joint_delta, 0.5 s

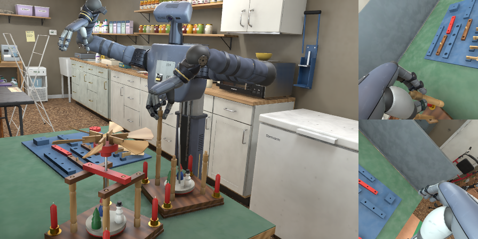R joints 114 56 -69 115 87 -102 57, 461 -228 412, 0 0 -100, 100 0 0, 96, tips 15 -12 123, 21 106 124, 4 106 125, -13 107 122, -28 104 102. L joints 93 77 -82 96 108 -66 -27, 527 375 232, 1 -1 -100, -72 69 -2, 7, tips 15 -34 124, 24 -55 125, 7 -58 125, -11 -42 56, -22 -42 51. Torso joints 701. Base. Camera 1237 1057 466, -74 -63 -24, -66 75 5

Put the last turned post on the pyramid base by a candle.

R500500500499500500498500 L415597489452571536319493t501492497i499504499m499504499r500500500l501501501 B500500500
